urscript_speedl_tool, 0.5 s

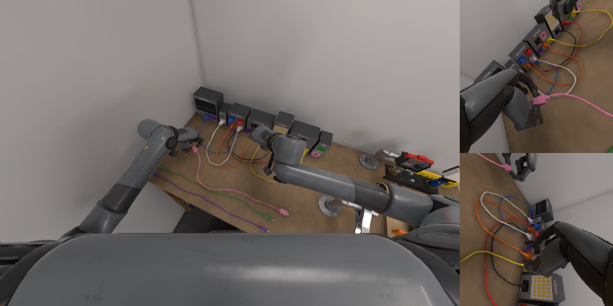R 131 522 378, 25 88 41, -70 -13 70, 12, tips 25 24 124, 26 72 125, 6 35 76, -12 33 68. L -161 577 388, 3 100 1, -69 3 -72, 6, tips 16 -30 107, 25 -59 110, 6 -45 63, -14 -43 56. Base. Head 0 58. Camera 1487, 0 85 53, 100 0 0

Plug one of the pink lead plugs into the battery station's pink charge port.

speedl(in_tool([0.070, -0.028, -0.009, -0.19, -0.81, -0.27]), a=5) # right
rq_move(222) # right
set_thumb([0.000, 0.000, 0.000]) # right
set_index([0.000, 0.000, 0.000]) # right
set_middle([0.000, 0.000, 0.000]) # right
set_ring([0.000, 0.000, 0.000]) # right
speedl(in_tool([0.148, -0.202, 0.017, -0.02, 0.03, 0.89]), a=5) # left
rq_move(255) # left
set_thumb([0.000, 0.000, 0.000]) # left
set_index([0.000, 0.000, 0.000]) # left
set_middle([0.000, 0.000, 0.000]) # left
set_ring([0.000, 0.000, 0.000]) # left
set_base([0.000, 0.000, 0.000])
set_head([0.00, 0.00])
